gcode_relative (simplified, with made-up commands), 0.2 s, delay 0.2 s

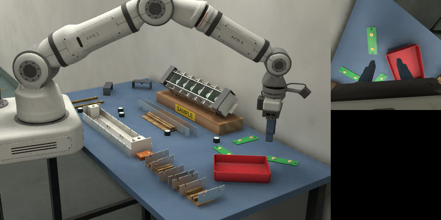R 693 -299 110, 0 0 -100, -63 -77 -1, 51. Base. Camera -45 -1371 670, 33 87 -36, 94 -35 0

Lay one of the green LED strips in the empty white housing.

G91 G1 X14.0 Y2.7 Z-20.4 A0.0 B0.0 C-1.2 S50.9
